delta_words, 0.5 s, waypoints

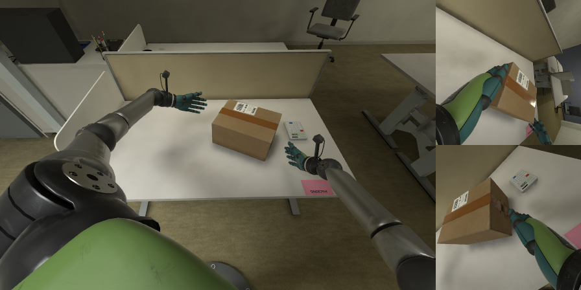R 257 636 458, -83 46 32, 53 47 70, 28, tips 55 104 74, 26 140 101, 4 153 103, -18 145 97, -40 122 86. L -63 530 678, 95 13 -28, -16 -56 -81, 28, tips 55 -104 75, 27 -143 97, 4 -150 105, -18 -145 97, -40 -122 85. Camera 766, 0 77 63, 100 0 0

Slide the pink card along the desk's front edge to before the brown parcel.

R right 38 down 32 near 74 tipnear 6 ccw 13 tipright 15 open 1t500500500i500503496m500500500r500500500l499501497 L left 19 up 16 near 4 tipaway 0 open 2t501501500i500500500m500497497r500500500l500499500
